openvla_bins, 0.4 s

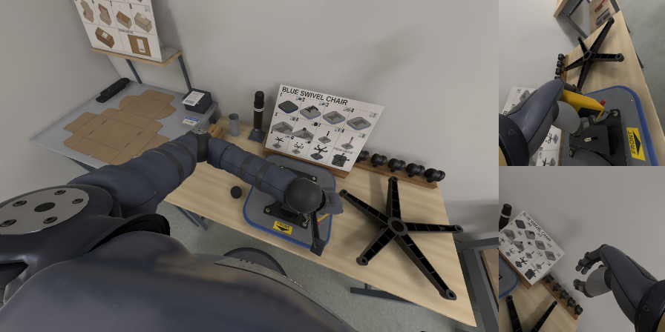R 523 -78 285, 1 23 97, 2 -97 23, 17, tips 15 31 124, 23 62 125, 6 63 125, -10 40 66, -21 39 60. L 216 142 527, -1 37 93, -100 6 -3, 34, tips 25 -22 124, 20 -73 125, 4 -68 124, -13 -63 121, -28 -67 109. Base. Head 21 57. Camera 729, 0 -55 -84

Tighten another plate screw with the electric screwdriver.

128 128 128 128 128 128 45 128 128 128 128 128 128 128 128 128 128 128 128 128 128 128 128 127 126 128 128 128 46 130 127 127 128 127 129 128 128 128 129 130 127 128 128 128 128 128 128 128 128
